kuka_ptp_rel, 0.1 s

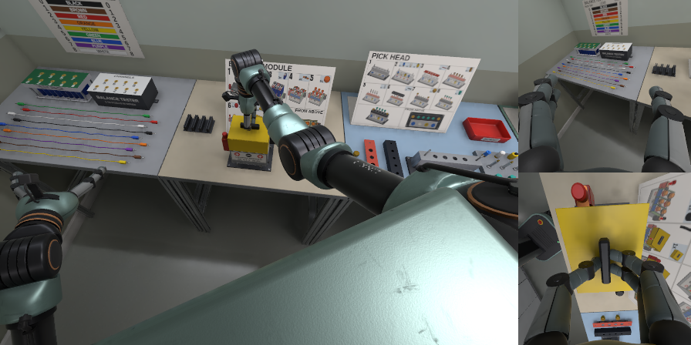R joints 49 -2 47 -2 -95 32, 654 -215 183, 2 0 -100, 86 -50 2, 7, tips 0 -12 145, 12 13 146, -12 13 146. L joints -13 17 136 0 -55 92, 529 283 349, 93 4 -37, -5 -97 -25, 126, tips 0 75 145, 12 -74 147, -12 -74 147. Torso joints 935. Base. Camera 115 -25 801, 47 -20 -86, -39 -92 0

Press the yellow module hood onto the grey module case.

R: PTP_REL {A1 0.45, A2 0.03, A3 -1.39, A4 0.04, A5 0.90, A6 0.01}
R: GRIP(0.0)
R: SET_thumb({thumb_x 0.0, thumb_y -1.1, thumb_z 1.0})
L: PTP_REL {A1 0.17, A2 -0.11, A3 -0.16, A4 0.05, A5 -0.04, A6 -0.15}
